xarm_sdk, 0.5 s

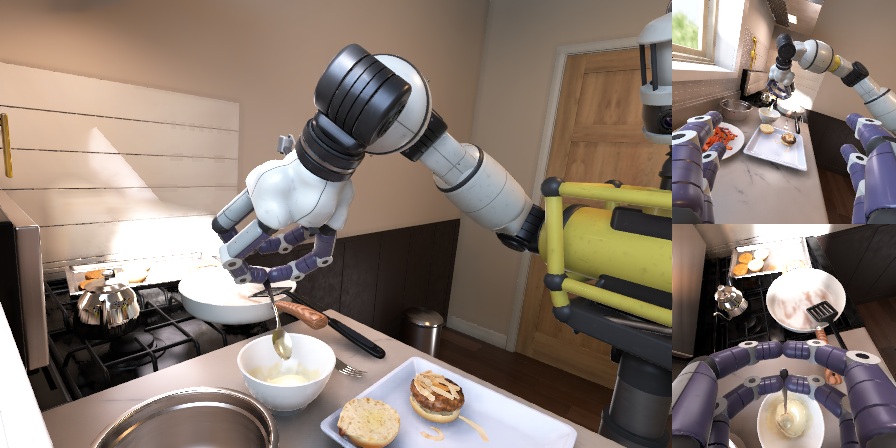R 864 -273 186, 13 -62 -78, -99 -10 -9, 0, tips 29 -13 210, 29 10 210, -29 14 211, -29 -14 211. L 599 310 248, 38 -92 -7, -88 -38 28, 202, tips 29 117 235, 29 -117 234, -29 -117 234, -29 117 234. Camera 1062 309 381, -50 -85 -19, -87 49 7
right.set_servo_cartesian([863.9, -272.5, 185.9, -173.4, -38.5, -88.6])
right.set_gripper_position(0)
right.move_thumb(29.5, -12.9, 210.2)
right.move_index(29.5, 9.8, 210.2)
right.move_middle(-29.5, 13.5, 210.6)
right.move_ring(-29.5, -13.6, 210.6)
left.set_servo_cartesian([599.4, 309.9, 247.7, 104.0, -73.4, 8.8])
left.set_gripper_position(850)
left.move_thumb(29.5, 116.9, 234.5)
left.move_index(29.5, -116.9, 234.5)
left.move_middle(-29.5, -116.9, 234.5)
left.move_ring(-29.5, 116.9, 234.5)

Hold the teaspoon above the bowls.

right.set_servo_cartesian([855.0, -286.3, 120.5, -176.0, -34.2, -89.1])
right.move_thumb(29.5, -11.4, 209.2)
right.move_index(29.5, 7.7, 209.8)
right.move_middle(-29.5, 11.2, 209.6)
right.move_ring(-29.5, -11.4, 209.6)
left.set_servo_cartesian([599.8, 310.1, 247.3, 104.1, -73.3, 8.6])
